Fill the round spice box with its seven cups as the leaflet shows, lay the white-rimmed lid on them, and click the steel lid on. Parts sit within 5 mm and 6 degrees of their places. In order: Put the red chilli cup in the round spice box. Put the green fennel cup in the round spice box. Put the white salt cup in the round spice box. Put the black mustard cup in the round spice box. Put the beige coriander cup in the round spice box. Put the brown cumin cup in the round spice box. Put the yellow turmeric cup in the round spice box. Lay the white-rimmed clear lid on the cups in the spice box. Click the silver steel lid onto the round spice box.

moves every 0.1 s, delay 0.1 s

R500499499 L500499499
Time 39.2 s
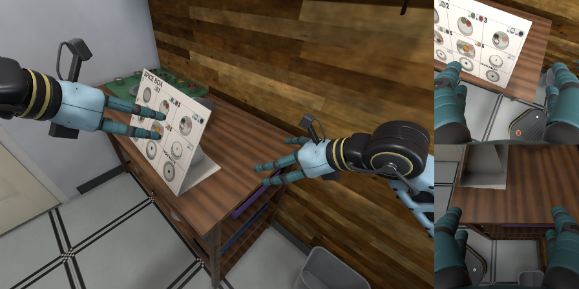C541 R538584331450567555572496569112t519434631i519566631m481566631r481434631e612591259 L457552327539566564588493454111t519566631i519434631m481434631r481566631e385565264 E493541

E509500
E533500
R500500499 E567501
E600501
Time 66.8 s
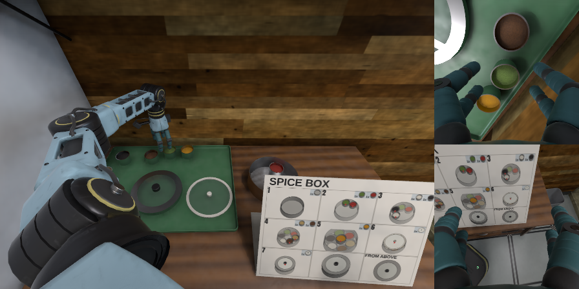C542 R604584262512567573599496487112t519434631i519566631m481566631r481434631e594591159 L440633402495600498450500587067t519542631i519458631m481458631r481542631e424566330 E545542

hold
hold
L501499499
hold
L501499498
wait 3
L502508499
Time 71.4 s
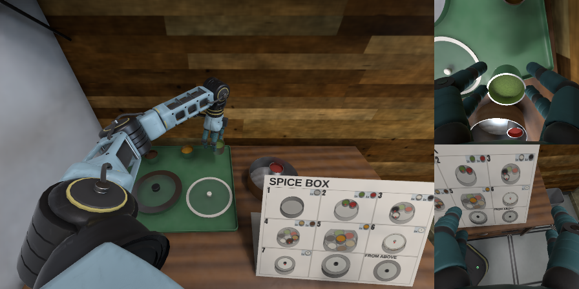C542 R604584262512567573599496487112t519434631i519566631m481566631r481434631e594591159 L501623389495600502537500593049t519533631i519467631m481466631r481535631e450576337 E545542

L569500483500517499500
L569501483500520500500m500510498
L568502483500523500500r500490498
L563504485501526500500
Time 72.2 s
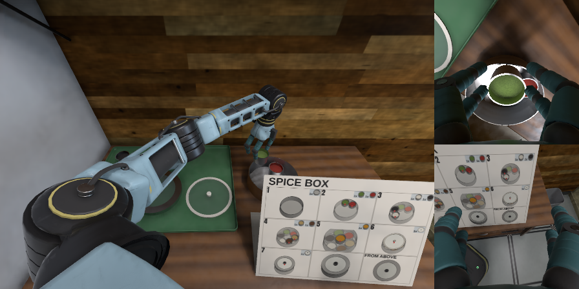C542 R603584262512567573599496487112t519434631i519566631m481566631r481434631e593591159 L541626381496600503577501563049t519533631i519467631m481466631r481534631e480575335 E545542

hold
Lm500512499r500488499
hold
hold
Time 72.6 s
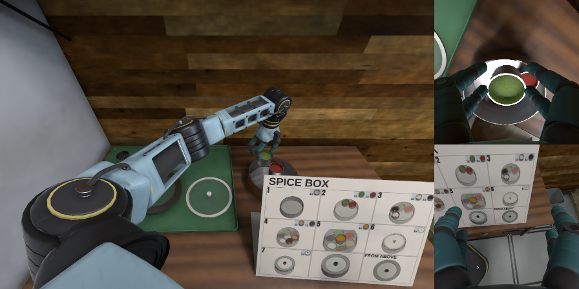C542 R603584262512567573599496487112t519434631i519566631m481566631r481434631e593591159 L543627381497600504582500557049t519533631i519467631m481466631r481534631e481575335 E545542

Lm500513498r500488498
Lr500487498
L498499499
hold
Lm500514498
hold
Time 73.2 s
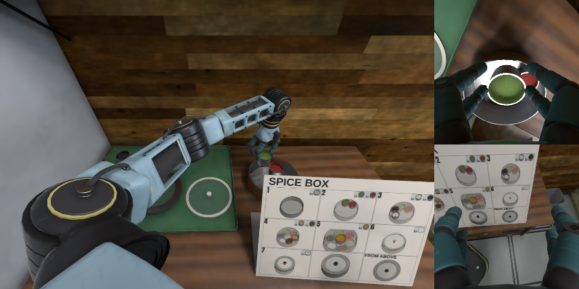C542 R603584262512567573599496487112t519434631i519566631m481566631r481434631e593591159 L542627381497600505582500557049t519533631i519467631m481466631r481534631e480575335 E545542

Lm500514497r500486497
hold
Lm500515497
L499505499
L500515499r500485497
L500523499
L499527500
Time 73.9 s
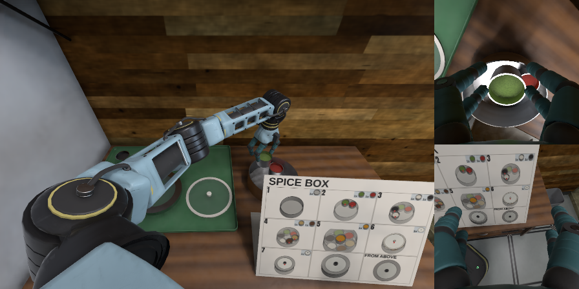C542 R603584262512567573599496487112t519434631i519566631m481566631r481434631e593591159 L543631381497600504582500557049t519533631i519467631m481466631r481534631e481576335 E545542

L498528500m500516497
L498529500
L499528499r500484497
L499525499
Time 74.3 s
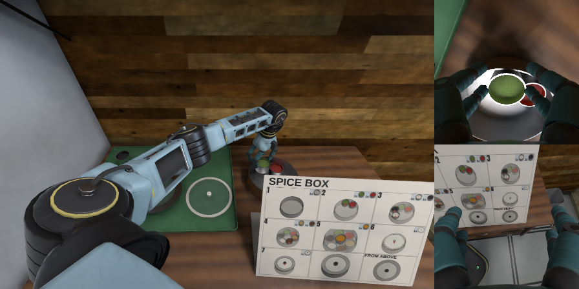C542 R603584262512567573599496487112t519434631i519566631m481566631r481434631e593591159 L542640381497600504582500557049t519533631i519467631m481466631r481534631e482579333 E545542

L499518499
Lm500517497
hold
L499500499r500483497
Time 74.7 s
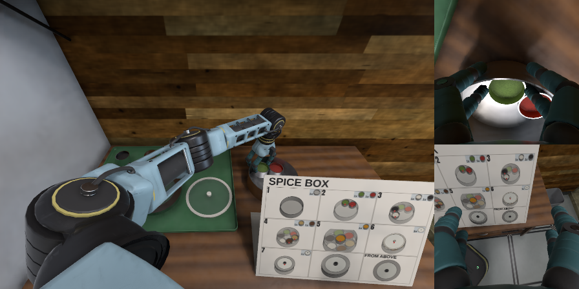C542 R603584262512567573599496487112t519434631i519566631m481566631r481434631e593591159 L542645381497600504582500557049t519533631i519467631m481466631r481534631e483580332 E545542

hold
Lm500518496
Lt500506500i500494500m500511498r500489499
L499500499i500493500m500510498r500491499
Li500494500m500509498r500492499
L499500500m500508498r500492499
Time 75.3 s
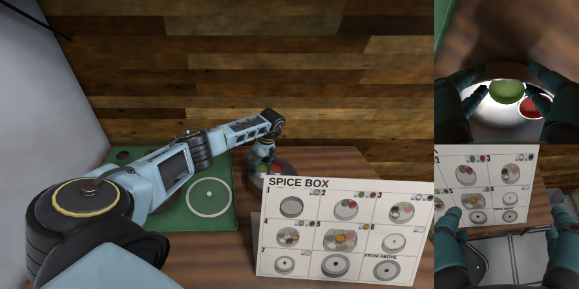C542 R603584262512567573599496487112t519434631i519566631m481566631r481434631e593591159 L542645381497600505582500557059t519538631i519462631m481466631r481534631e483580332 E545542

Lt500501500m500507499r500493499
L499499500m500506499r500494499
L498499500m500505499r500495499
Lm500504499r500496499
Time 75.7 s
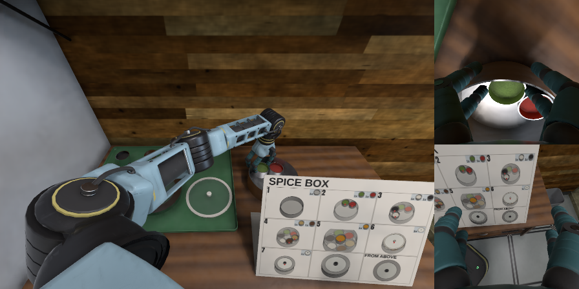C542 R603584262512567573599496487112t519434631i519566631m481566631r481434631e593591159 L542645381497600504582500557062t519539631i519461631m481466631r481535631e484580332 E545542

Lm500503500r500497500
Lm500502500r500498500
Lr500498500
Lm500501501r500499500
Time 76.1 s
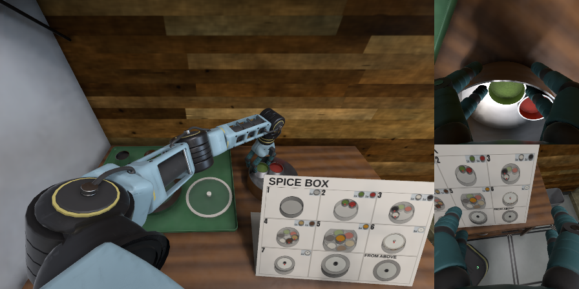C542 R603584262512567573599496487112t519434631i519566631m481566631r481434631e593591159 L542645381497600505582500557062t519539631i519461631m481465631r481535631e484580332 E545542

Lm500500501
Lm500499501r500501500
Lm500499500
Lm500498500r500502500
Lm500497500r500502500
Lr500503500
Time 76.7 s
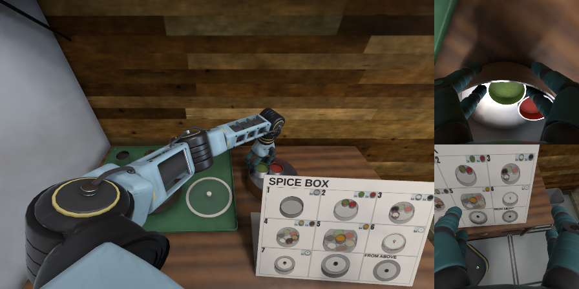C542 R603584262512567573599496487112t519434631i519566631m481566631r481434631e593591159 L542645381497600504582500557062t519539631i519461631m481462632r481538631e484580332 E545542

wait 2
L499485499e501499501
L499469499
L496451499
L491440497
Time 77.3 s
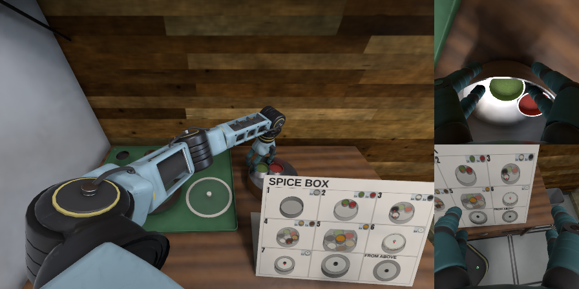C542 R603584262512567573599496487112t519434631i519566631m481566631r481434631e593591159 L542640381497600505582500557062t519539631i519461631m481461632r481539631e482579333 E545542

L479438495500501501500
L466442491
L451456487500501502500
L440469484
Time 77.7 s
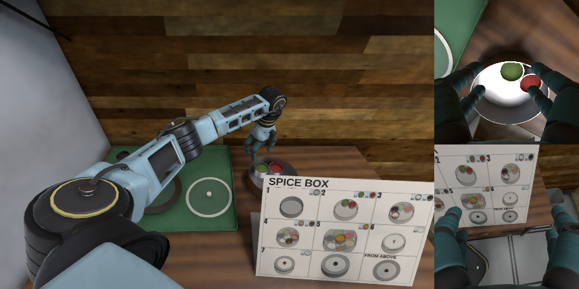C542 R603584262512567573599496487112t519434631i519566631m481566631r481434631e593591159 L536621380497600506583499556062t519539631i519461631m481461632r481539631e469576337 E545542

L433482483500501501500
L430492482
L429499481500501501500
L432503481
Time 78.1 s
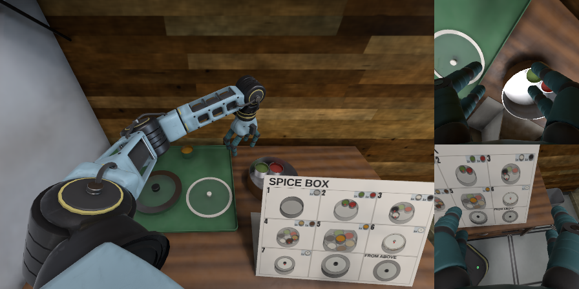C542 R603584262512567573599496487112t519434631i519566631m481566631r481434631e593591159 L515615375497600507583498556062t519539631i519461631m481461632r481539631e446574337 E545542

L443507484499501502500
L458509488
L475508492499500502500
hold
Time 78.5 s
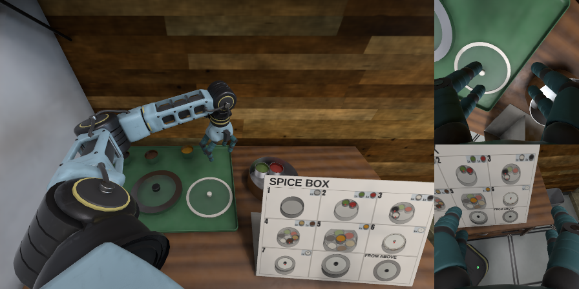C542 R604584262512567573599496487112t519434631i519566631m481566631r481434631e594591159 L498617370496600508584499555062t519539631i519461631m481461632r481539631e431569333 E545542

hold
hold
hold
hold
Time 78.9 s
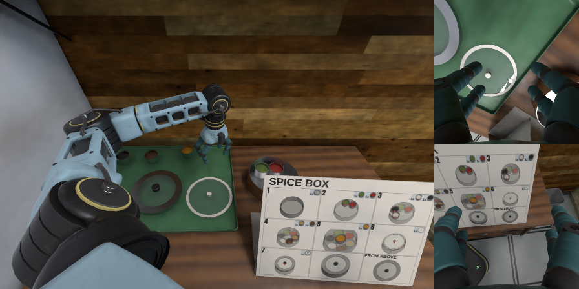C542 R604584262512567573599496487112t519434631i519566631m481566631r481434631e594591159 L496618370495600507584500555062t519539631i519461631m481461632r481539631e429568332 E545542

Le502512498
Le504522496
Le508532494
Le511537492
Le515541490
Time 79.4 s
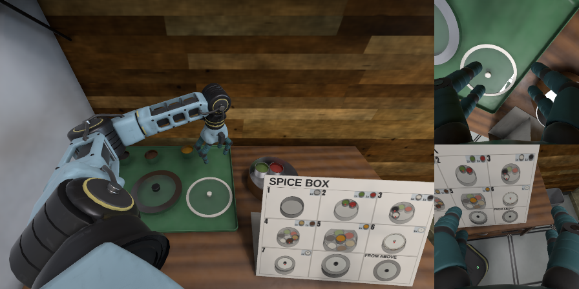C542 R604584262512567573599496487112t519434631i519566631m481566631r481434631e594591159 L496618370495600507584500555062t519539631i519461631m481461632r481539631e431576331 E545542

Le519543488
Le521539488
L499500499
hold
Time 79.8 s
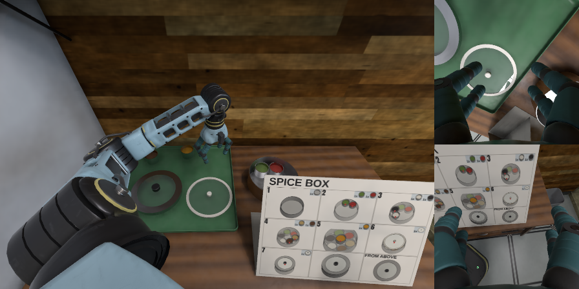C542 R604584262512567573599496487112t519434631i519566631m481566631r481434631e594591159 L496618370496600507584500555062t519539631i519461631m481461632r481539631e437588327 E545542

hold
hold
L497500500t500501500i500499500m500499500r500501500
L486502503t500503500i500497500m500497500r500503500e485491499
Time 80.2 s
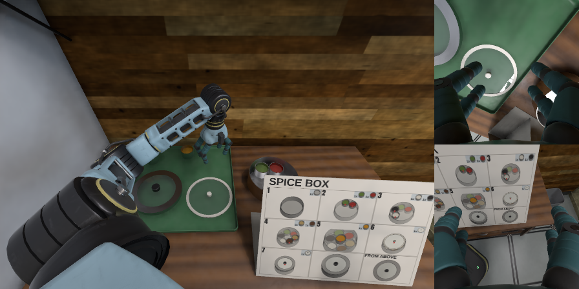C542 R604584262512567573599496487112t519434631i519566631m481566631r481434631e594591159 L495618370495600507584500555062t519539631i519461631m481461632r481539631e437589327 E545542

L471505507501501500500e468477498
L453507509e448457494
L441509509501501500500e442450487
L435508505501502500500e448466477
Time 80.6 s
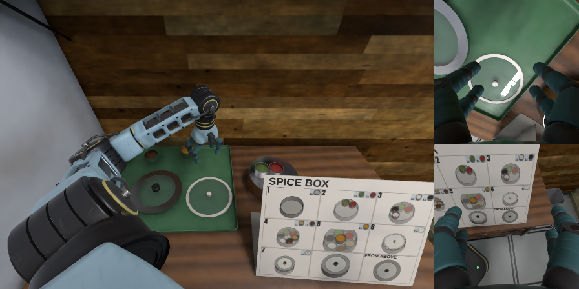C542 R604584262512567573599496487112t519434631i519566631m481566631r481434631e593591159 L483621372495600508584500555067t519542631i519458631m481458632r481542631e423579325 E545542

L434507501502502501500
L432507496502502502500
L429508492
L427508487501500503500
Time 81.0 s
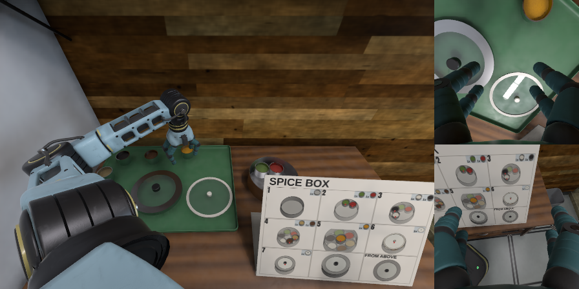C542 R604584262512567573599496487112t519434631i519566631m481566631r481434631e594591159 L462623373496599510585498552068t519542631i519458631m481458632r481542631e412581313 E545542

L427508482501500503500
L428507478501500503500
L430506474501500503500
L432506472
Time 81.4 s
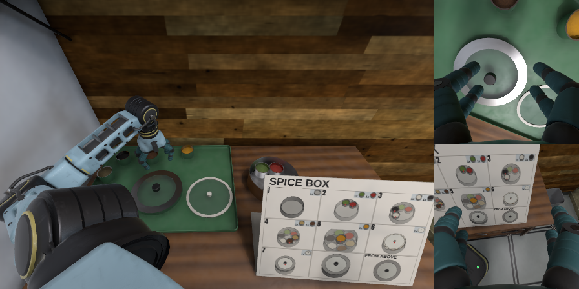C542 R604584262512567573599496487112t519434631i519566631m481566631r481434631e594591159 L439625367495599512586498552068t519542631i519458631m481458632r481542631e406588295 E545542

L433506469501501502500
L434506468e494507448
L434506467e499509451
L435507466500500502500
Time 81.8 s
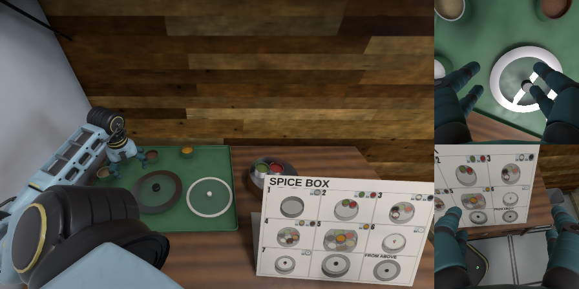C542 R604584262512567573599496487112t519434631i519566631m481566631r481434631e594591160 L418627358494599513586498550068t519542631i519458631m481458632r481542631e403590278 E545542

L435508466500500502500
L436510466
L439511468501500502500e506503466
L449512473501501502500e510510475
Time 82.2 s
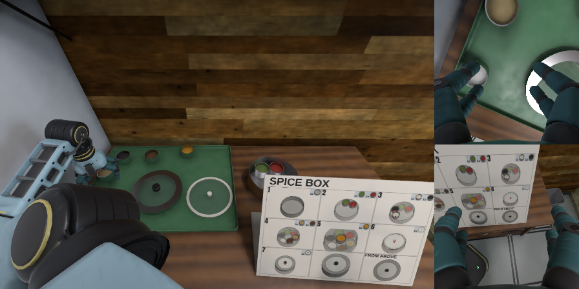C542 R604584262512567573599496487112t519434631i519566631m481566631r481434631e594591160 L397629348493599514587499550068t519542631i519458631m481458632r481542631e404590265 E545542

L462513479501501502500e511511482
L478511487
hold
hold
